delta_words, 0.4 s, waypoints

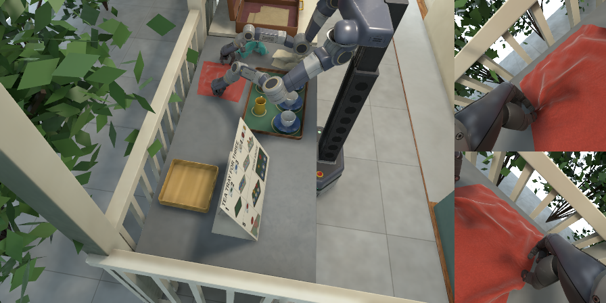R -3 1247 1515, -3 100 0, -100 -3 5, 15, tips 15 26 124, 15 67 125, 6 44 74, -10 40 66, -22 39 59. L -47 1255 1266, 0 100 0, 98 0 -19, 0, tips 15 -40 124, 16 -55 125, 6 -45 63, -10 -43 56, -22 -42 51. Base. Camera 1270, 0 82 57, 100 0 0

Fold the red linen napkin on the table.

R left 2 down 2 away 3 cw 3 open 8t500495500i500505500m500500500r500500500l500500500 L down 1t501492497i501506498m500501500r500500500l501500500
